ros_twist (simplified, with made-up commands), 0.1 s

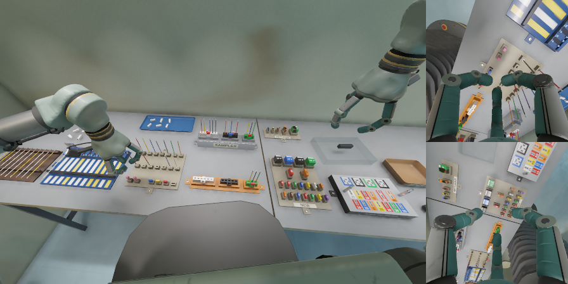R 395 -426 289, 0 0 -100, -93 36 0, 58, tips 0 -37 146, 32 19 147, -32 18 147. L 411 263 136, 0 0 -100, 63 77 -1, 17, tips 0 16 133, 15 -8 133, -14 -8 133. Base. Camera 103 -7 567, 67 -6 -74, -9 -100 0

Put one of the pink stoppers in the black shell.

right_twist: {linear: {x: 0.000, y: 0.000, z: 0.000}, angular: {x: 0.00, y: 0.00, z: 0.00}}
right_gripper: {position: 0.058}
right_thumb: {thumb_x: 0.000, thumb_y: 0.000, thumb_z: 0.000}
right_index: {index_x: 0.000, index_y: 0.000, index_z: 0.000}
right_middle: {middle_x: 0.000, middle_y: 0.000, middle_z: 0.000}
left_twist: {linear: {x: 0.003, y: 0.026, z: -0.173}, angular: {x: 0.00, y: 0.00, z: 0.00}}
left_gripper: {position: 0.017}
left_thumb: {thumb_x: 0.000, thumb_y: 0.000, thumb_z: 0.000}
left_index: {index_x: 0.000, index_y: 0.000, index_z: 0.000}
left_middle: {middle_x: 0.000, middle_y: 0.000, middle_z: 0.000}
cmd_vel: {linear: {x: 0.000, y: 0.000}, angular: {z: 0.00}}
